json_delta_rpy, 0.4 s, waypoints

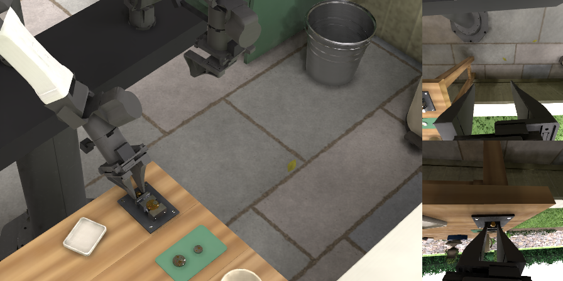R 425 -61 22, 72 5 -70, 5 99 12, 20. L 325 245 122, 2 1 -100, -3 100 1, 75. Camera 1106 -651 1195, -43 51 -75, 73 68 5

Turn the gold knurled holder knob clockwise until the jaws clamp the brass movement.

{"right": {"position": {"x": 0.5, "y": 4.1, "z": -0.7}, "rotation": {"roll": -34.8, "pitch": 2.0, "yaw": -1.0}, "grip": 0.20}, "left": {"position": {"x": 0.1, "y": 0.0, "z": 0.0}, "rotation": {"roll": 0.0, "pitch": -0.1, "yaw": 0.1}}}
